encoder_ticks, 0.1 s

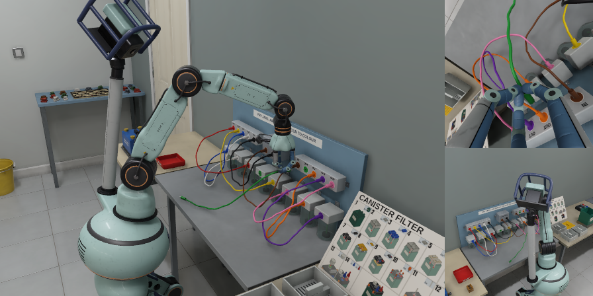R joints 28 15 87 7 67 -43, 446 -223 263, 4 0 -100, 97 23 4, 0, tips 0 -2 146, 10 9 146, -6 3 142. Torso joints 215. Base. Camera -397 -1257 871, 46 81 -37, 87 -49 0
2366,2218,3043,2123,2807,1558,0,0,-2,146,10,9,146,-6,3,142,215,0,0,2048

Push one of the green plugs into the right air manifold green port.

2336,2274,2977,2124,2809,1491,57,0,35,109,-33,-19,93,31,-19,97,215,0,0,2048
